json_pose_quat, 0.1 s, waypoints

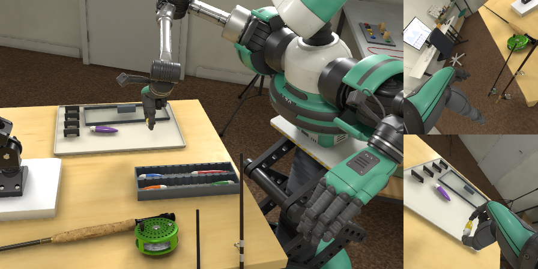R 449 -228 833, 0 0 -100, -20 -98 0, 25, tips 15 19 124, 15 74 125, 6 45 64, -10 42 58, -22 41 52. L 387 400 968, 0 1 -100, -100 0 0, 96, tips 15 12 123, 21 -106 124, 4 -106 125, -13 -107 122, -28 -104 102. Base. Camera 867 733 1428, -45 -73 -52, -87 48 9
{"right": {"position": [0.449, -0.228, 0.833], "rotation": [0.000, -0.995, 0.101, -0.001], "gripper": 0.025, "thumb": [0.015, 0.019, 0.124], "index": [0.015, 0.074, 0.125], "middle": [0.006, 0.045, 0.064], "ring": [-0.010, 0.042, 0.058], "little": [-0.022, 0.041, 0.052]}, "left": {"position": [0.387, 0.400, 0.968], "rotation": [0.002, -0.706, 0.708, 0.003], "gripper": 0.096, "thumb": [0.015, 0.012, 0.123], "index": [0.021, -0.106, 0.124], "middle": [0.004, -0.106, 0.125], "ring": [-0.013, -0.107, 0.122], "little": [-0.028, -0.104, 0.102]}, "base": [0.000, 0.000, 0.000]}

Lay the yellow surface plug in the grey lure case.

{"right": {"position": [0.446, -0.180, 0.833], "rotation": [0.002, -0.995, -0.105, -0.002], "gripper": 0.011, "thumb": [0.015, 0.027, 0.124], "index": [0.016, 0.067, 0.125], "middle": [0.006, 0.045, 0.065], "ring": [-0.010, 0.040, 0.058], "little": [-0.021, 0.041, 0.052]}, "left": {"rotation": [0.000, -0.707, 0.707, 0.000]}}
